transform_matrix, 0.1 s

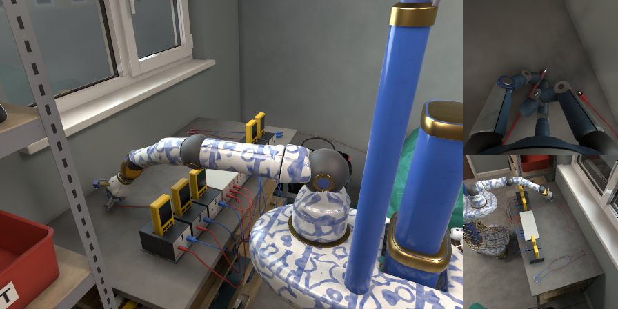R 839 31 775, 58 19 -79, 47 -87 14, 11, tips 0 -9 143, -18 -10 95, -5 10 146. Base. Camera -63 696 1501, 42 -78 -47, -89 -46 -4
matrix: 0.664 0.470 0.582 0.839 0.454 -0.871 0.186 0.031 0.594 0.141 -0.792 0.775; gripper: 0.011; thumb: 0.000 -0.009 0.143; index: -0.018 -0.010 0.095; middle: -0.005 0.010 0.146
base: 0.000 0.000 0.000

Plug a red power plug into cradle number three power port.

matrix: 0.664 0.470 0.581 0.835 0.455 -0.871 0.186 0.029 0.593 0.141 -0.792 0.793; gripper: 0.008; thumb: 0.000 0.002 0.136; middle: 0.005 -0.012 0.134
